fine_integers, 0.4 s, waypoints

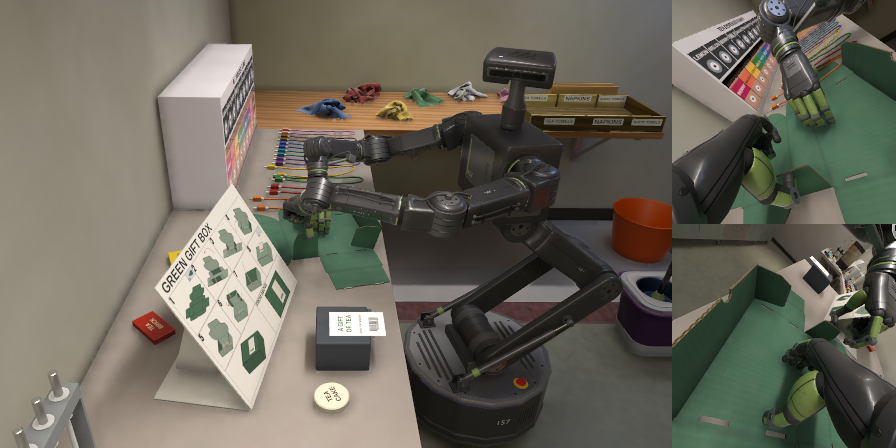R 554 -35 16, 1 1 -100, 10 99 1, 80, tips 15 -2 124, 21 93 125, 4 94 124, -12 94 122, -28 95 107. L 632 95 73, 6 -18 -98, -22 96 -19, 31, tips 16 -15 107, 16 -78 108, 6 -44 74, -10 -40 66, -22 -39 59. Base. Camera 802 1370 804, -17 -86 -49, -98 19 2
55361,-3486,1635,1588,31303,103,8036,1493,-184,12444,2079,9265,12535,374,9439,12447,-1249,9440,12178,-2753,9546,10665,63221,9516,7280,-3442,30712,-2946,3079,1630,-1501,10718,1634,-7799,10784,607,-4362,7404,-970,-4010,6617,-2160,-3910,5945,0,0,0

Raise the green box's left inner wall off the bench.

55308,-3692,233,1622,31385,-105,7803,1474,106,12455,2072,9288,12546,363,9316,12551,-1244,9441,12175,-2744,9553,10661,59202,17838,8547,-3467,30800,-2994,3045,1625,-1541,10734,1637,-7803,10779,608,-4426,7392,-971,-4012,6631,-2132,-3852,5956,6,-22,-7
